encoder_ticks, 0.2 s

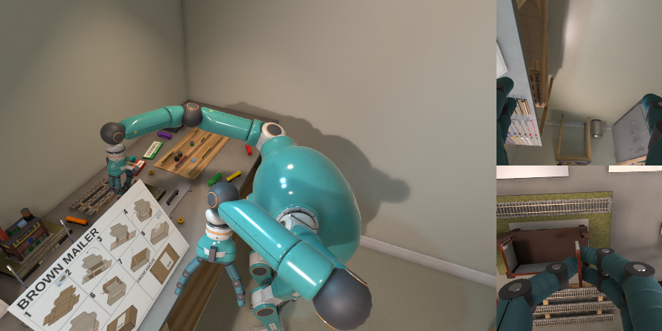R joints 125 40 -80 58 -76 91 159, 631 -62 111, 3 8 -100, 39 92 8, 0, tips 0 -8 144, 12 6 146, -12 6 146. L joints 57 129 3 138 -63 104 -145, 299 382 207, 12 47 -88, -96 27 1, 126, tips 0 75 145, 12 -74 147, -12 -74 147. Torso joints 388. Base. Camera 273 717 866, -9 -77 -63, -100 6 6
3475,2503,1132,2709,1188,3087,3854,0,0,-8,144,12,6,146,-12,6,146,2697,3515,2082,3615,1326,3233,401,126,0,75,145,12,-74,147,-12,-74,147,388,0,0,2048

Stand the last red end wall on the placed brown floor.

3470,2480,1130,2679,1181,3073,3853,0,0,15,129,12,-13,135,-12,-13,135,2699,3514,2081,3615,1326,3234,401,126,0,75,145,12,-74,147,-12,-74,147,388,0,0,2048
